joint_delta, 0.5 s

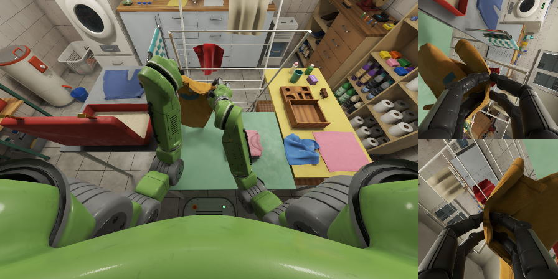R joints -28 -5 28 119 133 91 22, 578 -30 1168, 92 10 -38, -37 54 -75, 0, tips 19 -8 145, 18 7 144, -18 8 144, -18 -8 144. L joints -17 4 45 112 107 136 -33, 569 140 1242, 82 12 -56, 53 25 81, 0, tips 19 9 145, 18 -6 143, -18 -7 144, -18 7 144. Torso joints 773. Base. Head 0 62. Camera 97 0 1600, 47 0 -88, 0 -100 0

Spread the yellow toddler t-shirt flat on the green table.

R485511609457403692254500t500520489i500471482m500471482r500529482 L560461524528567521407500t500480489i500528482m500528482r500471481 B500500500
